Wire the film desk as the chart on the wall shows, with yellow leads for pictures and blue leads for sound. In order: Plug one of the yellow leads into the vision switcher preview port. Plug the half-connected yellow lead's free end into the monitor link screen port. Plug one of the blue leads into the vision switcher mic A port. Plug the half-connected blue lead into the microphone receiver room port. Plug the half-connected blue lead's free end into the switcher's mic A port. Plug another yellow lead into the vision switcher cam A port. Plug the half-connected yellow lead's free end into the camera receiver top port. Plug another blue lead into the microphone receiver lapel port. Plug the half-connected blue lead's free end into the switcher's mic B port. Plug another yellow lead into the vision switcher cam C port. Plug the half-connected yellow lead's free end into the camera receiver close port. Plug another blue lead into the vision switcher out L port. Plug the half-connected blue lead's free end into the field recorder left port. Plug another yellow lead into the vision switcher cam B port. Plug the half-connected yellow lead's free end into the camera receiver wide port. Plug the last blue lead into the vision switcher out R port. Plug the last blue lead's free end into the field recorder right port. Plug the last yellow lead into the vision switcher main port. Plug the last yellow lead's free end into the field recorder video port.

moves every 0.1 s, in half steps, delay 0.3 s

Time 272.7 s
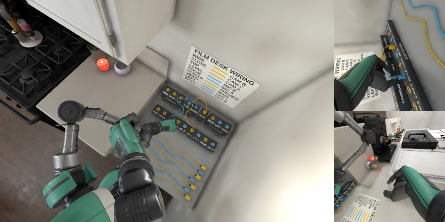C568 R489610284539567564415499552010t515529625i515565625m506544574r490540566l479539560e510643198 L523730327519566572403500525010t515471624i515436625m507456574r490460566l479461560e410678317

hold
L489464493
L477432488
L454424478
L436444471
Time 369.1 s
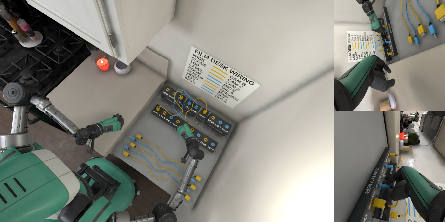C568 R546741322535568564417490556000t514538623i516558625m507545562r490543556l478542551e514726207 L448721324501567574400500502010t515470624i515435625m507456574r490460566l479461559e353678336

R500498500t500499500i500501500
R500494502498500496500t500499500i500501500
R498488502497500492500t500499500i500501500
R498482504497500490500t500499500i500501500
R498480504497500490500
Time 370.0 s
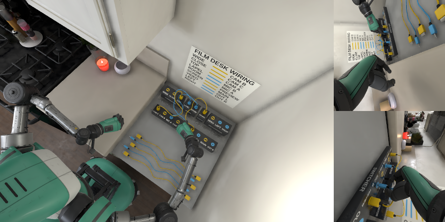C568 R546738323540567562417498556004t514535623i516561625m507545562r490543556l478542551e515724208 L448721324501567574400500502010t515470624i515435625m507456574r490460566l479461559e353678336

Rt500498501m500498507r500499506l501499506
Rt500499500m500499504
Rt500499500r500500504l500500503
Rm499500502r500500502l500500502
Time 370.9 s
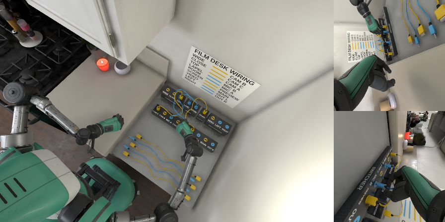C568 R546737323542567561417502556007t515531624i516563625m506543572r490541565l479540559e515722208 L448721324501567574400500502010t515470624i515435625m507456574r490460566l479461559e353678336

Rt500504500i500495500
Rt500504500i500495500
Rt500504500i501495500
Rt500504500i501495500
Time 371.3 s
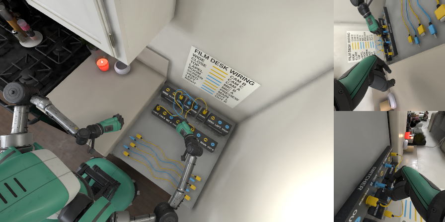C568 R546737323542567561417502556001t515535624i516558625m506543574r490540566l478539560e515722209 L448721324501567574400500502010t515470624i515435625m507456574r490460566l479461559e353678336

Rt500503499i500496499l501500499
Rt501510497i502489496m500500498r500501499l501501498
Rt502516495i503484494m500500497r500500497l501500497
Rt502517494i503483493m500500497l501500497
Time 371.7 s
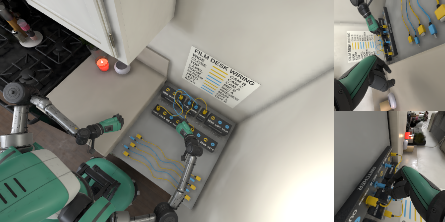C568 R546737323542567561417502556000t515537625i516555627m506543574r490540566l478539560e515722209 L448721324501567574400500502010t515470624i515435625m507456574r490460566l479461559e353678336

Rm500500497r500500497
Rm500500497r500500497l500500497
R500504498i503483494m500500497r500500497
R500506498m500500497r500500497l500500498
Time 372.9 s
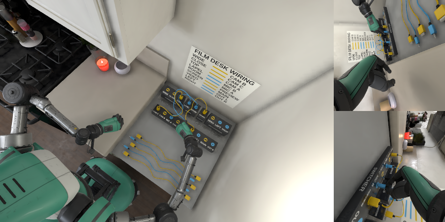C568 R546739323542567562417500556000t513539624i517555626m506544564r490541557l478540552e515723208 L448721324501567574400500502010t515470624i515435625m507456574r490460566l479461559e353678336

R506530501m500501499r500502499
R502532498
R504532498
R506532499
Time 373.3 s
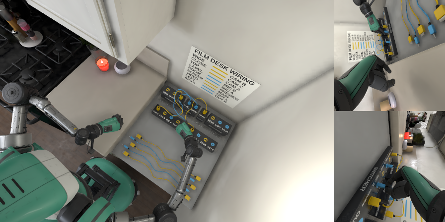C568 R546739323542566563417500556000t514539624i519554627m506545563r490542556l478541551e515723208 L448721324501567574400500502010t515470624i515435625m507456574r490460566l479461559e353678336

hold
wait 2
R504520498
R502508500
R500500500
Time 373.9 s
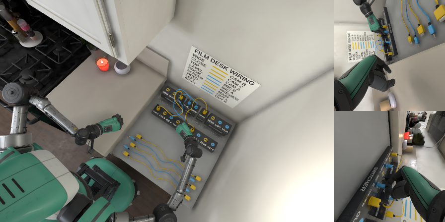C568 R546739323542565563417499556000t513539624i519554627m506545562r490543556l478541551e515723207 L448721324501567574400500502010t515470624i515435625m507456574r490460566l479461559e353678336

R498496498
hold
R500500498
Rt501510496i498488495m500499503r500499502l500499501
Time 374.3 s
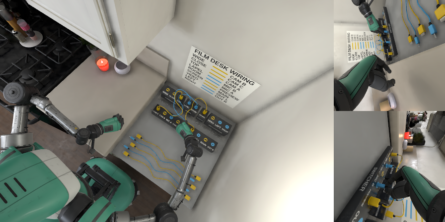C568 R546739323542567562417500556000t514538624i520554627m506545562r490543556l478541551e515723208 L448721324501567574400500502010t515470624i515435625m507456574r490460566l479461559e353678336

R500502498t501499499i497500498m500499506r500498506l501498506
Rt501492500i498509499m500498508r500497507l501498505
Rt501492500i498511499m500499505r500498507
Ri498510500r500499505l500500502
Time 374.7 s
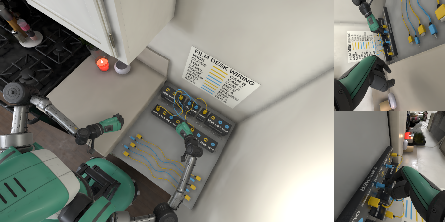C568 R546739323542567561417500556000t514538624i517554626m506545564r490542557l478541552e515723208 L448721324501567574400500502010t515470624i515435625m507456574r490460566l479461559e353678336

Ri499504500m500500502r500500502
Rm500500502r500500501l500500502
R498498500i500499500m500500502
R491492491m500500502l500500502
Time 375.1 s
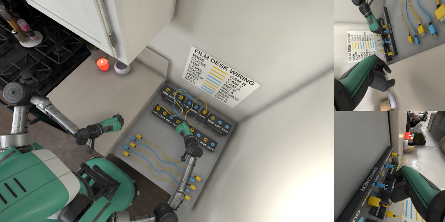C568 R546739322542567561417501556010t515530624i515565625m506543571r490540565l478539557e515723208 L448721324501567574400500502010t515470624i515435625m507456574r490460566l479461559e353678336

R486484479
R482478472
R480474472l501500500
R484474479
R487476483
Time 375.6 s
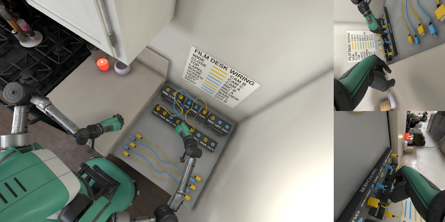C568 R545737321542567561417501556010t515529624i515565625m506543573r490540566l478539559e515722205 L448721324501567574400500502010t515470624i515435625m507456574r490460566l479461559e353678336

R493486491
hold
R500500500
hold
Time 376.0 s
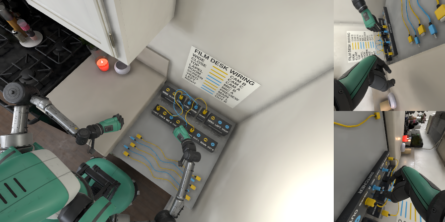C568 R541732316542567561417501556010t515529624i515565625m506543574r490540566l479539559e516720200 L448721324501567574400500502010t515470624i515435625m507456574r490460566l479461559e353678336

hold
R496494502499504506500
R494486505499508514500
R491478509496514520500
R487472511494518526500
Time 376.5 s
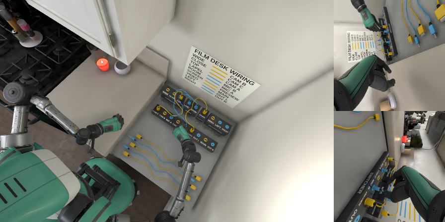C568 R541731315542567561417500556010t515529624i515565625m506543574r490540566l479539559e516720200 L448721324501567574400500502010t515470624i515435625m507456574r490460566l479461559e353678336

R483466513493522530500
R481462514495522530500
R479458516495522530500
R476456518493522532500e504480526
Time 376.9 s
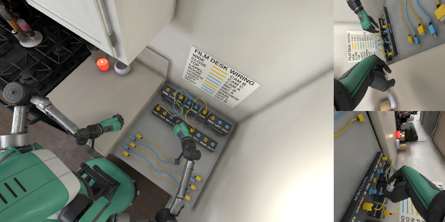C568 R538727317537575554425490565010t515529624i515565625m506543574r490540566l479539559e516719202 L448721324501567574400500502010t515470624i515435625m507456574r490460566l479461559e353678336

R474456520493522532500e504478528
R474456520495522530500
R474456520495522530500
R474456520493522532500
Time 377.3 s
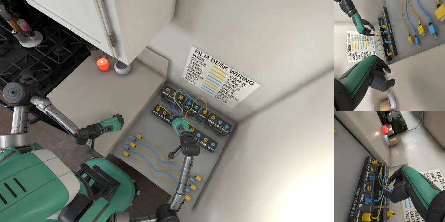C568 R534718320527585545441478577010t515529624i515565625m506543574r490540566l479539559e517716208 L448721324501567574400500502010t515470624i515435625m507456574r490460566l479461559e353678336

R474458520493522532500
R474458520495522530500
R474458520495522530500
R474458520493522530500
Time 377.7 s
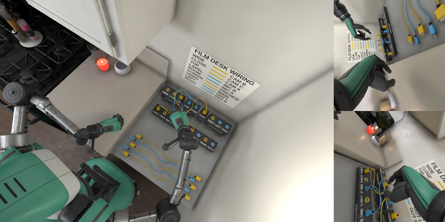C568 R528709324514591538460470587010t515529624i515565625m506543574r490540566l479539559e517712214 L448721324501567574400500502010t515470624i515435625m507456574r490460566l479461559e353678336

R472458520493520532500
R474460520495522532500
R474460520495522530500
R474460518493522530500
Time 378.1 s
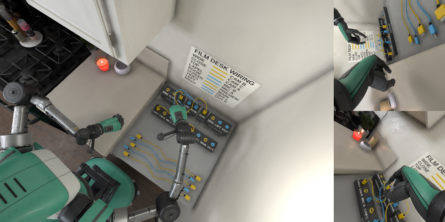C568 R522701328499594533482467593010t515529624i515565625m506543574r490540566l479539559e516708221 L448721324501567574400500502010t515470624i515435625m507456574r490460566l479461559e353678336

R474460518493522530500
R474462518496520528500
R483476511496512518500
hold
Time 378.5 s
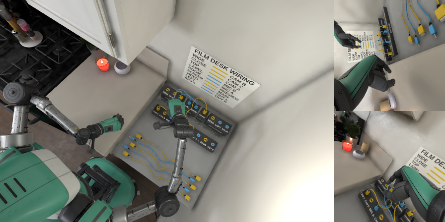C568 R515692332482594530504470595010t515529624i515565625m506543574r490540566l479539559e515704227 L448721324501567574400500502010t515470624i515435625m507456574r490460566l479461559e353678336

R500498500
hold
L500498500
R498488498502500500500e498494500 L498488498e500512504
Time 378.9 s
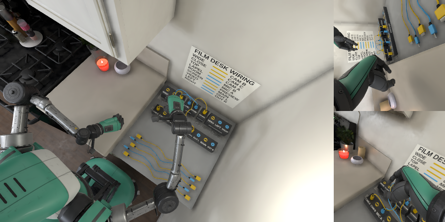C568 R512688334475592530514473595010t515529624i515565625m506543574r490540566l479539559e514701230 L448721324501567574400500502010t515470624i515435625m507456574r490460566l479461559e353678336

R496470496e490486505 L498472498e499520506
R496454496e483472511 L498458498502500498500e498514502
R496446496500500498500e479462514 L498448498e498506498
R498444498e479458514 L498444498e498500496
R500454500e481460508 L500454500e499492494
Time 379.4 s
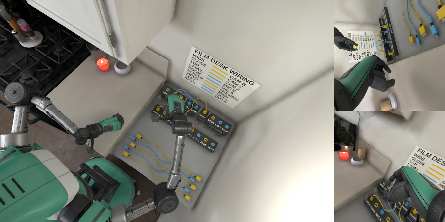C568 R512685334475592530514472595010t515529624i515565625m506543574r490540566l479539559e513700231 L448718324501567574400500502010t515470624i515435625m507456574r490460566l479461559e353680336

R502464502e484464505 L500464500e497488492
R502464502e484462503 L500464500e497486492
R500462500e484462503 L500462498e497484490
R500458500e484460505 L500458498e499484490
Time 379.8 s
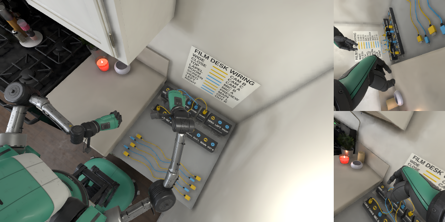C568 R512674334475592531514472595010t515529624i515565625m506543574r490540566l479539559e509691234 L448707324502567574400501502010t515470624i515435625m507456574r490460566l479461559e353680335

R500462500e484462505 L500462500e499488490
R500466502e484462505 L500464500e499492490
R502468502e484462505 L502466502e499494488
R502474502500500502500e484468505 L502474502498500502500e499498488
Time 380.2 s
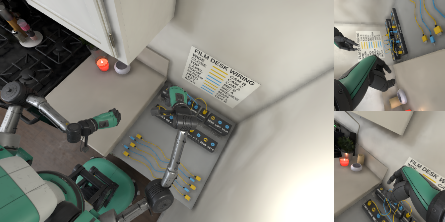C568 R512665334475592531514472595010t515529624i515565625m506543574r490540566l479539559e505683235 L448699324501567575400501501010t515470624i515435625m507456574r490460566l479461559e352676333

R502490502e487486507 Le503516490
Re493500507
R502504502
hold
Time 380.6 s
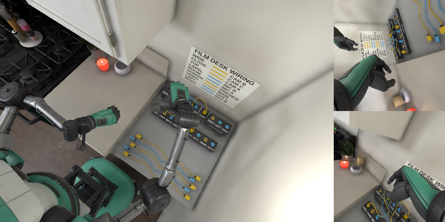C568 R512659334475592530514472595010t515529624i515565625m506543574r490540566l479539559e502675236 L448692324501567574400500501010t515470624i515435625m507456574r490460566l479461559e352675331

hold
R495510492500504502500
R487528485498506506500t500499500i500501500
R482552476497508512500
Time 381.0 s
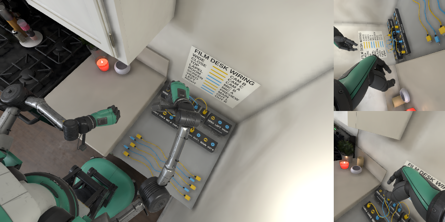C568 R513659335474592530514473595010t515529624i515565625m506543574r490540566l479539559e501675236 L448692324501568574400500501010t515470624i515435625m507456574r490460566l479461559e352677330

R478570470497510514500
R473584464497510514500
R467588461497510516500t500499500
R465590459497510516500
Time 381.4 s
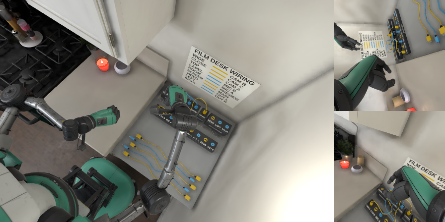C568 R510665332472591530519475595011t515528624i515565625m506543574r490540566l479539559e502682233 L448692324501567574400500501010t515470624i515435625m507456574r490460566l479461559e352677330

R465590459497508516500i499501500
R465590459497508514500
R467592459497510514500t501499500i500501500
R467592459497510514500t500499500
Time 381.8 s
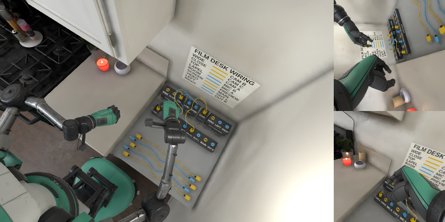C568 R505681325466589531528478593012t515528624i515566625m506543574r490540566l479539559e502698220 L448692324501568574400500501010t515470624i515435625m507456574r490460566l479461559e352677330

R467594461497510516500i500501500
R469594463497510516500
R471596465497510514500t500499500i500501500
R473594468497510514500
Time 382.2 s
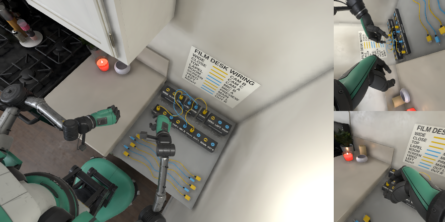C568 R496703315458585532538484591013t515527624i515566625m506543574r490540566l479539559e499710205 L448692324501568574400500501010t515470624i515435625m507456574r490460566l479461559e352677330

R474592470497508514500t500499500i500501500
R478582474497510514500
R484572479497510514500
R489560485497510514500
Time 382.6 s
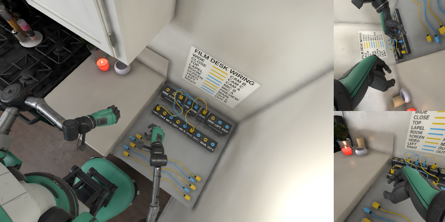C568 R490724308452581534546490588014t515526624i515567625m506543574r490540566l479539559e493719191 L448692324501568574400500501010t515470624i515435625m507456574r490460566l479461559e352677330

R493550489499508512500
R495536494499506508500
R496522496
R498510498
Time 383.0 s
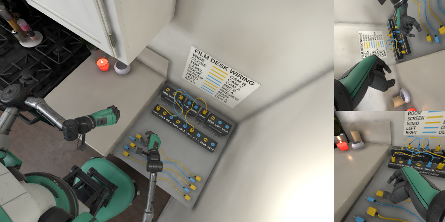C568 R486738303447577536552496585015t515526624i515568625m506543574r490540566l479539559e487723183 L448692324501567574400500501010t515470624i515435625m507456574r490460566l479461559e352677330

hold
hold
hold
hold
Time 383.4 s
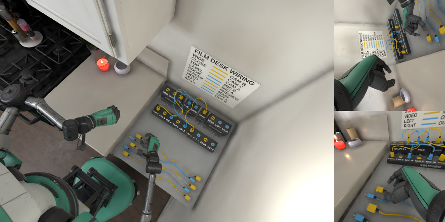C568 R485745302445575537555499583015t515526624i515568625m506543574r490540566l479539559e484725181 L448692324501567574400500501010t515470624i515435625m507456574r490460566l479461559e352677330

R492504505500500502500
R483512513
R479520516
R479524514
R481528510500498500500
R487528509
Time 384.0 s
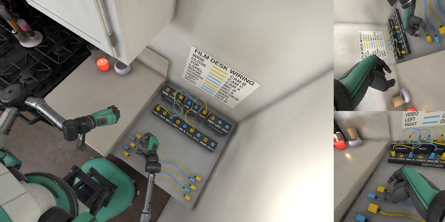C568 R483746303444574537555500583015t515526624i515568625m506543574r490540566l479539559e484726182 L448692324501567574400500501010t515470624i515435625m507456574r490460566l479461559e352677330

R494522505
R496514504
R498506500
hold
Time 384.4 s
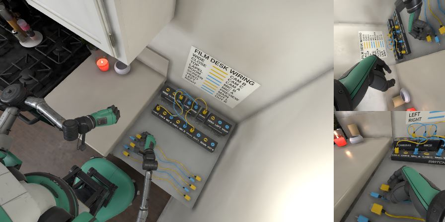C568 R480752306444574536554500584015t515526624i515568625m506543574r490540566l479539559e481728184 L448692324501567574400500501010t515470624i515435625m507456574r490460566l479461559e352677330

Rt499502500i500498500
R500504500t499504500i500496500
Ri500496500
Rt499504500i500495500
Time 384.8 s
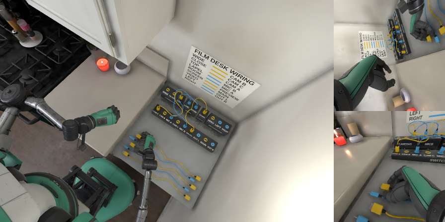C568 R479753306444574537554500584015t516526624i516568625m506543574r490540566l479539559e481728184 L448692324501567574400500501010t515470624i515435625m507456574r490460566l479461559e352677330

Rt499504500i500495500
Ri500495500
Rt499499500i500498500
Rt500511497i502487496m500500499r500501499l500500499
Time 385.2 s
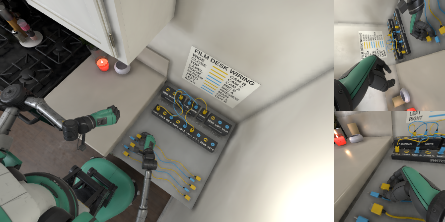C568 R479753306444574537554500584009t516530624i516564626m506543574r490540566l479539559e481728184 L448692324501567574400500501010t515470624i515435625m507456574r490460566l479461559e352677330

Rt501523491i504476490m500500497r500500497l500500497
Rt502532486i505470485
Rm500500497r500500497l501500497
R500496500i503470485m500500497r500500497
R500490500t502530487m500500497r500500497l501501498
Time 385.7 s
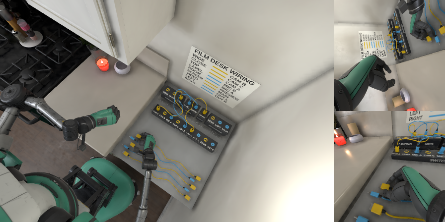C568 R479753306444574537554500584006t517531624i518561625m506543573r490540564l479539558e481728184 L448692324501567574400500501010t515470624i515435625m507456574r490460566l479461559e352677330

R502480500t503527489i505473488m500500497r500500497l500500498
R500474500t502520493i503481493m500500497r500500497l500500498
R500476500t501514496i502487496m500500497l500500498
R500482500m500500497r499501498l500501498
